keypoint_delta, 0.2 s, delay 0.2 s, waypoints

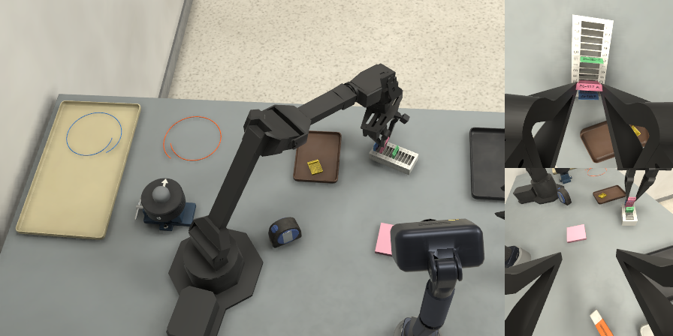R 377 1272 716, -75 61 24, 37 9 93, 66. L 163 1386 972, 3 99 -14, -50 -10 -86, 27. Camera 1449, -9 83 55, 99 11 0

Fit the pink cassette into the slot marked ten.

R500500500500500501500500500 L501506501506500507497498491
